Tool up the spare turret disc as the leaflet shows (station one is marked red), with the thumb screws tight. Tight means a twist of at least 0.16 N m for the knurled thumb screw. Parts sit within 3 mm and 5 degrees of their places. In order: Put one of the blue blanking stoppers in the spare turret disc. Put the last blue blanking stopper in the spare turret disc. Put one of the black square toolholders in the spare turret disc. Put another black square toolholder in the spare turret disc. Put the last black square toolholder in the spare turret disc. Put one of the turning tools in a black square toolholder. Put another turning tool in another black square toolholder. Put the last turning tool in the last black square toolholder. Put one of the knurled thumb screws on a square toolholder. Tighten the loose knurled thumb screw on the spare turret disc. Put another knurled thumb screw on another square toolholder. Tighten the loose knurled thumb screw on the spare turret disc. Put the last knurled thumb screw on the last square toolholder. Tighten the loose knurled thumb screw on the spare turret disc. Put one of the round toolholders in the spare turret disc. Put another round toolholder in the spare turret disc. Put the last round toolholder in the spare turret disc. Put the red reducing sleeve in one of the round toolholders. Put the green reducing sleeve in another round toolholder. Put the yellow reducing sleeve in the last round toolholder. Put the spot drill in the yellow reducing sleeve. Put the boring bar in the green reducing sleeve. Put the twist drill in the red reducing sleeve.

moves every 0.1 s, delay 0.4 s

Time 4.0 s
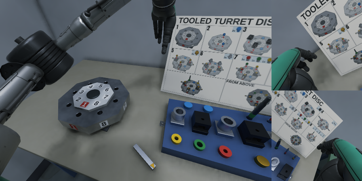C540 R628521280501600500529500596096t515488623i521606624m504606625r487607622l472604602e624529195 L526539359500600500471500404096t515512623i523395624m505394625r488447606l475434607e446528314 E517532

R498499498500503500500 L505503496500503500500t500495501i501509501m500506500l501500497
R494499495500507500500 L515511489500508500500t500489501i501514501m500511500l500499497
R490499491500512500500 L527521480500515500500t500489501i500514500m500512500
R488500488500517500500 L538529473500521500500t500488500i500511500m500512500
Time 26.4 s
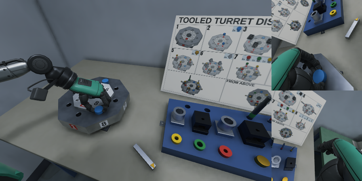C540 R618520271500600500567500574096t515488623i521606624m504606625r487607622l472604602e624529194 L461584323500600500403500478026t514475624i524435626m506435625r490458556l478458551e377531263 E517532

L500500500t502482496
hold
hold
hold
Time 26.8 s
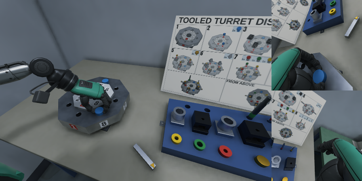C540 R618520271500600500567500574096t515488623i521606624m504606625r487607622l472604602e624529195 L462586323500600500403500478026t514476624i524436625m506435625r490458556l478458551e377532263 E517532

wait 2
Lt501491498i499505499m500504499
Lt500499500i500500501m500501500
Lt500501500i500499500m500499500
L499500500t500501500i500498500m500498500
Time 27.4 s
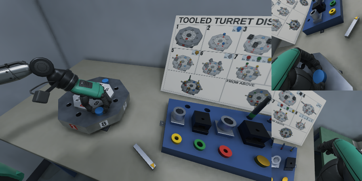C540 R618520271500600500567500574096t515488623i521606624m504606625r487607622l472604602e624529194 L461585323500600500403500478028t514478625i524435626m506434626r490458556l478458551e377532263 E517532

Lt500502500i500497500m500498500
Lt500502500i500497500m500497500
Lt501504500i500493500m500494500r500500503l501501503
Lt501502500i500492499r500501504l500501503
Lt501500500i500493499r500503504l501502506
Li500497500r500501505l500501503
Li500501500
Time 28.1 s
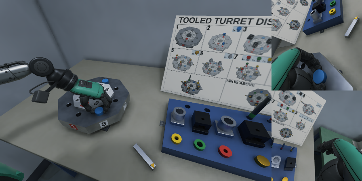C540 R618520271500600500567500574096t515488623i521606624m504606625r487607622l472604602e624529194 L461585323500600500403500478034t514480624i524431626m506430626r490458556l478459551e377531263 E517532

Lr500500504l500500502
Li500502500
Lr500500502
Lr500500502l501500502
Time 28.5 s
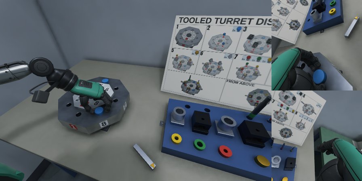C540 R618520271500600500567500574096t515488623i521606624m504606625r487607622l472604602e624529194 L461585323500600500403500478039t515480624i524425625m506427625r490459563l478460556e377531263 E517532

L500498500t500503500i500497500m501496499
L500488500t500508500i500492500m501489499
L501477500t500512500i500488500m500486500
L508470499500499500500i500490500m500491500
L518470497500496500500
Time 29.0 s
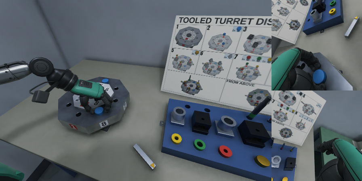C540 R618520271500600500567500574096t515488623i521606624m504606625r487607622l472604602e624529194 L461585323500600500403500478039t515480624i524426625m506426625r490460566l479461559e377531263 E517532

L536479495500489500500
L552489494500482500500
L563495492500478500500
L567495492501478499500
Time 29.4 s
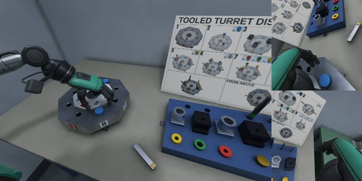C540 R618520271500600500567500574096t515488623i521606624m504606625r487607622l472604602e624529194 L465575322500600500403500476063t515492624i524414625m507414625r490460566l479461559e378532265 E517532

L568495491501478499500e557533564
L568495491501478500500e570524562
L568494491501478500500e579514556
L569495491501478500500e585507547
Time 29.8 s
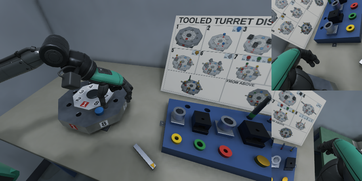C540 R618520271500600500567500574096t515488623i521606624m504606625r487607622l472604602e624529194 L487572320500600500413500450063t515492624i524414625m507414625r490460566l479461559e389546285 E517532

L568496491501479500500e588499535
L568496490501479500500e589493523
L568496490500478500500e586484513
L566498490500479500500e578468506
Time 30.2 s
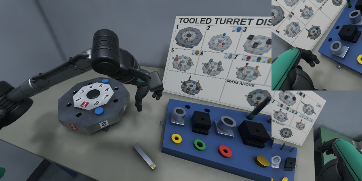C540 R618520271500600500567500574096t515488623i521606624m504606625r487607622l472604602e624529194 L515570316500600500432500427063t515492624i524414625m507414625r490460566l479461559e419553307 E517532

L556505492501481500500e562463499
L543514494501485500500e546470495
L526521497501491500500e526488495
L511525499e510503498
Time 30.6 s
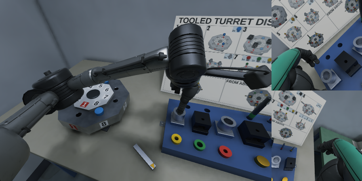C540 R618520271500600500567500574096t515488623i521606624m504606625r487607622l472604602e624529194 L542568313500600499457499410064t515492624i524414625m507414625r490460566l479461559e453547314 E517532

L502518501
hold
hold
hold
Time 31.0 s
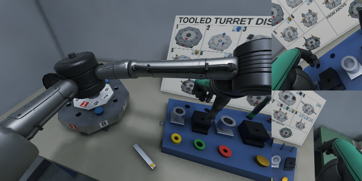C540 R618520271500600500567500574096t515488623i521606624m504606625r487607622l472604602e624529194 L554575311500600500470500405064t515492624i524414625m507414625r490460566l479461559e466540312 E517532

L500509499
L500518499
L500522500
L500519500
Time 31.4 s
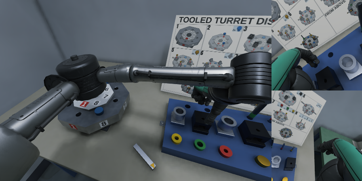C540 R618520271500600500567500574096t515488623i521606624m504606625r487607622l472604602e624529194 L554577311500600500470500405064t515492624i524414625m507414625r490460566l479461559e466541312 E517532

L500512500
L500505500
hold
hold
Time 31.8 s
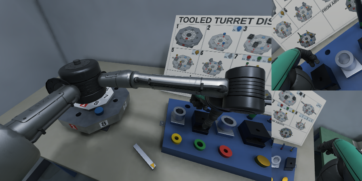C540 R618520271500600500567500574096t515488623i521606624m504606625r487607622l472604602e624529194 L555585311500600500470500405064t515492624i524414625m507414625r490460566l479461559e466544312 E517532

hold
Lt500494500i500505500m500505500
hold
Li500505500m500505500
Lt500496500i500505500m500505500
Lt500496500i500505500m500505500
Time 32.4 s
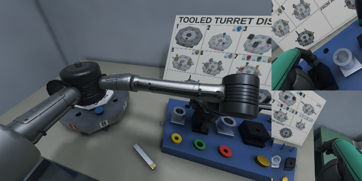C540 R618520271500600500567500574096t515488623i521606624m504606625r487607622l472604602e624529194 L555586311500600500470500405063t515492624i524414625m507414625r490460566l479461559e465545312 E517532

Lt500501500i500505500m500505500
Lt500501500i500501500m499500500
Lt501487498i499506499m499505499r500500498l500500499
Lt502472494i499511498m499511497r500500497l500500497
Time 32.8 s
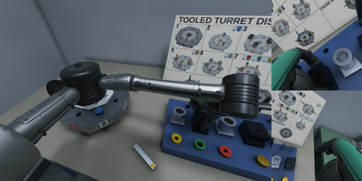C540 R618520271500600500567500574096t515488623i521606624m504606625r487607622l472604602e624529194 L555586311500600500470500405051t515487625i524421625m507421625r490460566l479461559e465545312 E517532

Lt503463490i498517497m500516495
L500495500r500500497
L500489500t503464490i499519496m500518495r500500497l501499498
L500480500l501499498
L500473499r500500497l501499498
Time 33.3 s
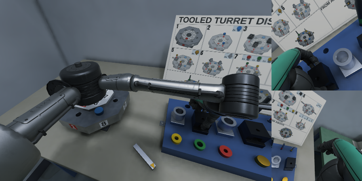C540 R618520271500600500567500574096t515488623i521606624m504606625r487607622l472604602e624529194 L555586311500600500470500405047t515485624i524423625m506423625r490460564l479461557e465545312 E517532

L500466499r500500497l500500498e501480501
L499464499e500471501
L497461501r499499497l500500498e496468501
L492458502e491462500
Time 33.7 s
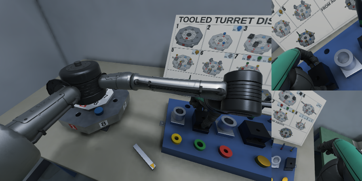C541 R618520271500600500567500574096t515488623i521606624m504606625r487607622l472604602e624529194 L554582311500600500470500405046t515484624i524424625m507423625r491460561l479460555e466543311 E517532

L480459506499504500500e477468502
L464468511500512500500r500499499l500499499e454484506
L448482517500519500500e433501506
L437490521500523500500
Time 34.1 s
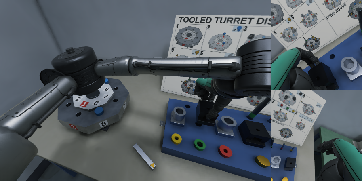C540 R618520271500600500567500574096t515488623i521606624m504606625r487607622l472604602e624529194 L554569311500600500470500405046t515484624i524424625m507423625r490459558l479460552e464531312 E517532

L432493523499524500500t504463489r500499499
L430495522499524501500
L431494522500523501500
L432494522500523500500
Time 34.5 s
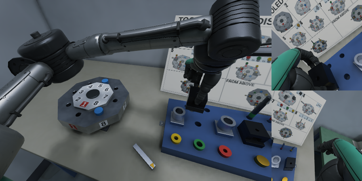C540 R619521271500600500567500574096t515488623i521606624m504606625r487607622l472604602e624529194 L538559316500600500453501412046t515484624i525424625m507423625r490458557l478459551e440529314 E517532

L432494522500523500500
L431494522500523500500
L431494523500523500500
L432494523499524500500
